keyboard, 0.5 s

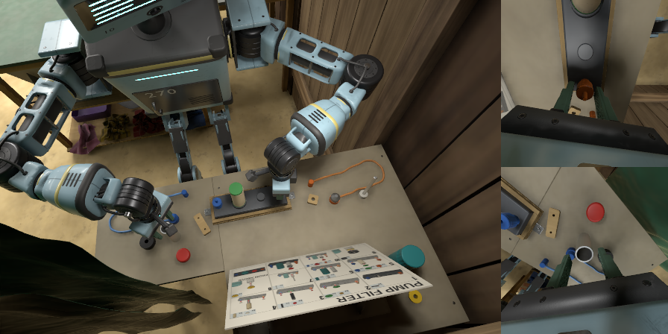R -291 774 240, -1 100 -1, -42 -1 -91, 50. L 47 819 366, 1 100 -1, 3 0 100, 38. Base. Camera 889, -5 87 48, 100 6 0

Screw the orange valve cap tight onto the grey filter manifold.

L> f1 e23 x18
